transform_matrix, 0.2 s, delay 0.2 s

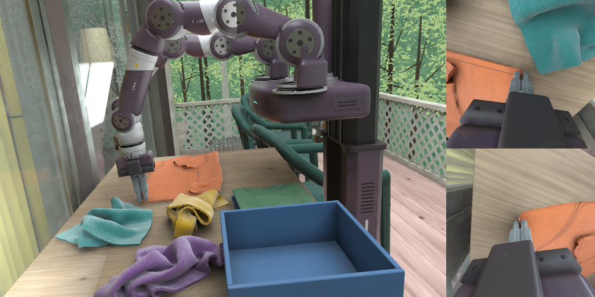R 568 -195 14, -5 -3 -100, -86 -50 6, 5. L 486 108 14, -6 0 -100, 100 6 -6, 6. Base. Camera 283 1015 373, -3 -97 -26, -100 5 -8
right matrix: 0.504 -0.862 -0.051 0.568 -0.863 -0.504 -0.027 -0.195 -0.003 0.058 -0.998 0.014; gripper: 0.005
left matrix: -0.064 0.996 -0.062 0.486 0.998 0.064 -0.001 0.108 0.003 -0.062 -0.998 0.014; gripper: 0.006
base: 0.000 0.000 0.000

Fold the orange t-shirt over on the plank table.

right matrix: 0.505 -0.862 -0.054 0.564 -0.863 -0.504 -0.026 -0.197 -0.004 0.060 -0.998 0.011; gripper: 0.007
left matrix: -0.063 0.996 -0.062 0.482 0.998 0.063 -0.002 0.108 0.002 -0.062 -0.998 0.011; gripper: 0.003
